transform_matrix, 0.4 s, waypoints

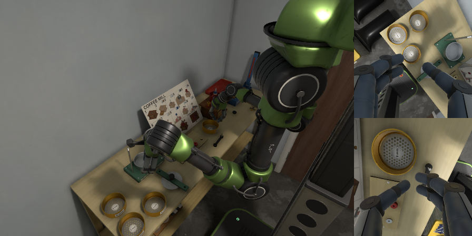R 476 -242 930, 0 0 -100, -95 -32 0, 8, tips 0 -13 145, 12 12 146, -12 12 147. L 401 396 1157, 26 15 -95, 75 -65 10, 30, tips 0 24 146, 12 -23 147, -12 -23 147. Base. Camera -14 707 1765, 51 -59 -62, -76 -65 -1
right matrix: 0.316 -0.949 0.003 0.476 -0.949 -0.316 -0.001 -0.242 0.001 -0.002 -1.000 0.930; gripper: 0.008; thumb: 0.000 -0.013 0.145; index: 0.012 0.012 0.146; middle: -0.012 0.012 0.147
left matrix: 0.606 0.752 0.259 0.401 0.745 -0.651 0.146 0.396 0.278 0.104 -0.955 1.157; gripper: 0.030; thumb: 0.000 0.024 0.146; index: 0.012 -0.023 0.147; middle: -0.012 -0.023 0.147
base: 0.000 0.000 0.000

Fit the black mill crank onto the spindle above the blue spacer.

right matrix: 0.283 -0.957 0.064 0.465 -0.959 -0.283 0.013 -0.238 0.005 -0.065 -0.998 0.918; gripper: 0.019; thumb: 0.000 -0.021 0.145; index: 0.012 0.020 0.146; middle: -0.012 0.020 0.147
left thumb: 0.000 0.025 0.146; index: 0.012 -0.023 0.146
